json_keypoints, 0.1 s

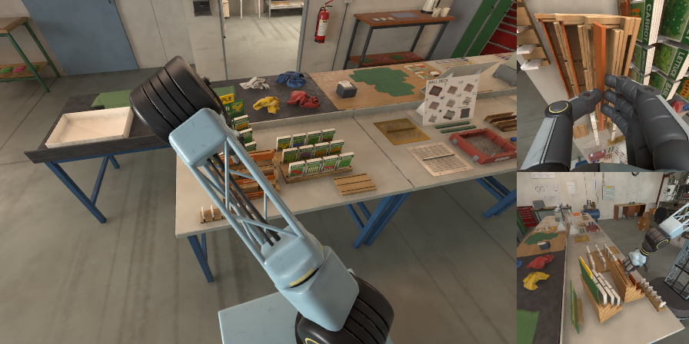R 822 41 224, 23 -30 -93, 96 -11 28, 0, tips 0 -13 175, 30 8 177, 0 11 178, -30 7 177. Base. Camera 17 181 981, 66 -19 -73, -28 -96 0
{"arm": {"points": [793.6, 76.6, 334.9, 812.0, 41.8, 221.0, 831.1, 39.6, 226.6], "thumb": [0.0, -12.5, 175.2], "index": [30.3, 7.6, 177.1], "middle": [0.0, 10.7, 178.3], "ring": [-30.3, 6.9, 176.9]}, "base": [0.0, 0.0, 0.000]}

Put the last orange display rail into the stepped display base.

{"arm": {"points": [793.0, 80.8, 329.2, 815.2, 42.7, 217.1, 834.0, 40.3, 223.5], "thumb": [0.0, -1.9, 171.1], "index": [30.3, 3.5, 175.0], "middle": [0.0, 0.0, 174.1], "ring": [-30.3, 3.7, 175.4]}}
